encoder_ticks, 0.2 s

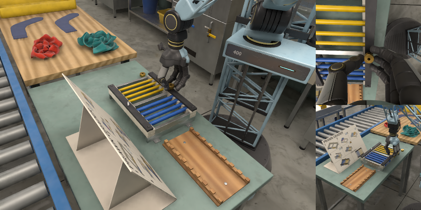R joints -19 43 -62 139 69 40 102, 409 -234 856, 1 0 -100, -94 35 -1, 24, tips 0 -23 176, 30 13 175, 0 24 178, -30 15 176. Torso joints 482. Base. Camera 1130 180 1415, -65 -42 -63, -58 81 5
1829,2539,1339,3631,2836,2507,3211,24,0,-23,176,30,13,175,0,24,178,-30,15,176,482,0,0,2048

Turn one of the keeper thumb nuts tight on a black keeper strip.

1828,2537,1339,3634,2833,2507,3207,9,0,-19,175,30,12,175,0,20,177,-30,14,176,482,0,0,2048
